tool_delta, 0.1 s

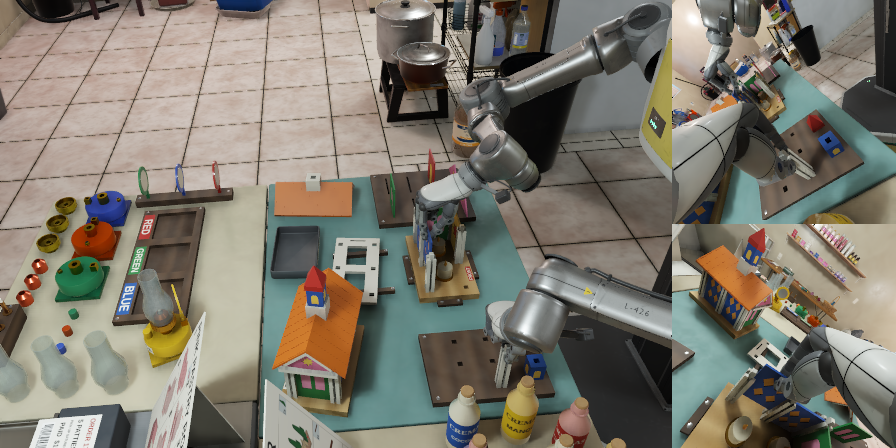R 158 861 990, -15 99 -1, -99 -15 -5, 0, tips 18 44 134, 18 57 136, 7 49 68, -11 46 60. L 267 893 693, 0 100 0, 6 0 -100, 4, tips 16 -36 134, 17 -64 135, 7 -48 72, -11 -44 64. Base. Camera 1008, -3 64 77, 100 5 0

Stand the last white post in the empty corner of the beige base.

R501495528500500500501t504540476i510456470m500500500r500500500 L500500501500500500496t502481493i503519493m500500497r500500498 B500500500
